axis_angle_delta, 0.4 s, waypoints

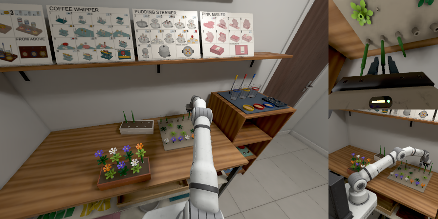R 848 -318 121, 49 -9 -87, 16 99 -1, 26. Base. Camera 10 131 765, 81 -18 -56, -21 -98 0

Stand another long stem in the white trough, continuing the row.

position: 0.0 0.0 0.1; gripper: 0.0
base: 0.0 0.0 0.0
